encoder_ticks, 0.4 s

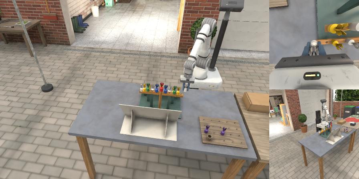R joints 29 9 126 6 39 -30, 430 -185 147, 13 0 -99, -5 -100 -1, 25. Torso joints 422. Base. Camera 1704 -461 1126, -78 -10 -62, -12 99 -1
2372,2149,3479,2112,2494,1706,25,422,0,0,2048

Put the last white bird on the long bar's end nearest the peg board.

2429,2169,3510,2121,2447,1639,17,422,0,0,2048
